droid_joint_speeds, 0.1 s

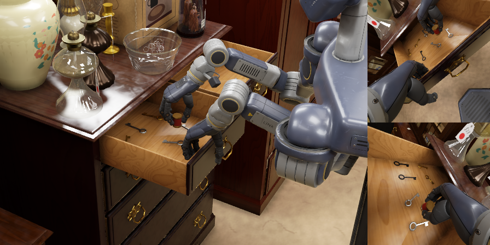R joints 64 50 -68 106 55 -79 -5, 490 -228 56, 0 1 -100, 87 49 0, 22, tips 15 28 124, 21 64 125, 4 65 125, -12 60 122, -28 61 109. L joints -102 62 74 114 -58 -88 -21, 349 -49 78, -16 6 -99, -93 33 17, 51, tips 15 -14 124, 21 -80 125, 4 -79 125, -12 -80 122, -28 -82 109. Torso joints 558. Camera 38 1247 1067, 23 -80 -55, -96 -29 2

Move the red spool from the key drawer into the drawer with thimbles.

[-0.11, 0.46, 0.52, 0.26, 0.47, -0.54, 0.31, 0.93, 0.000, 0.000, 0.000, 0.000, 0.000, 0.000, 0.000, 0.000, 0.000, 0.000, 0.000, 0.000, 0.000, 0.000, 0.000, 0.01, 0.00, 0.00, 0.00, 0.00, 0.00, 0.00, 0.62, 0.000, 0.000, 0.000, 0.000, 0.000, 0.000, 0.002, -0.011, 0.013, 0.000, 0.000, 0.000, 0.000, 0.000, 0.000, -0.001]
